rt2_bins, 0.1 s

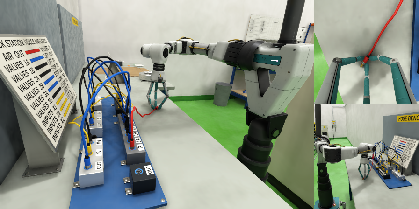R 412 -320 12, 0 0 -100, 77 -64 0, 19, tips 0 -16 200, 13 8 199, -13 8 199. Base. Camera 682 523 354, -29 -89 -35, -96 29 6

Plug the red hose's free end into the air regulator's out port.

0 128 128 128 128 128 128 243 128 132 127 125 126 126 131 126 126 128 128 128
